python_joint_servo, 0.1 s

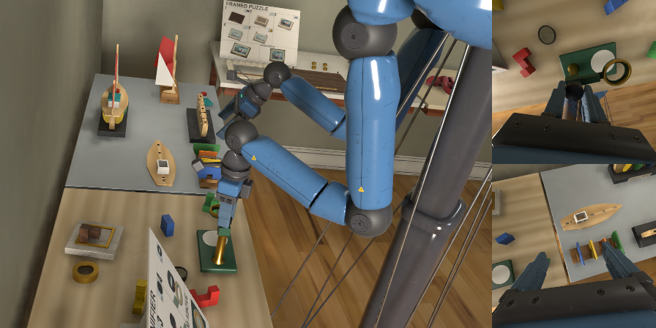R joints -21 0 115 2 -81 163, 514 -43 228, 51 23 -83, 58 -80 14, 94. L joints 4 -24 129 0 -105 -165, 284 230 152, 0 0 -100, 33 -94 0, 31. Torso joints 789. Base. Camera -249 1132 895, 43 -76 -49, -81 -56 17
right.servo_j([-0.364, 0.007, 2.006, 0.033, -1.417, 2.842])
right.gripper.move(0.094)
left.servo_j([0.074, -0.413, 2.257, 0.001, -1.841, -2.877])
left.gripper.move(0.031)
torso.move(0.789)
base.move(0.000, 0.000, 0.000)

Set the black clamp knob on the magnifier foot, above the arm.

left.servo_j([0.073, -0.413, 2.256, 0.000, -1.840, -2.529])
left.gripper.move(0.046)
